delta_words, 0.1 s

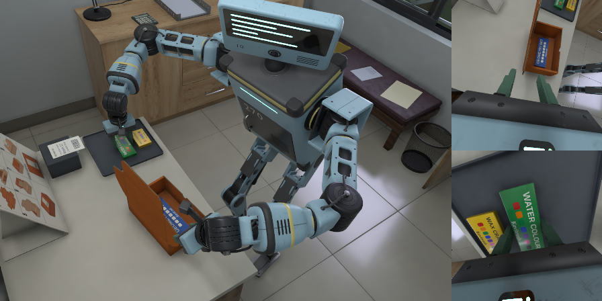R -333 1060 1059, 1 100 0, -84 1 -55, 56. L -42 854 531, -44 77 46, 73 0 69, 44. Base. Camera 1081, 5 71 70, 100 -8 0

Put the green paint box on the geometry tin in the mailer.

R up 1 close 4 L right 0
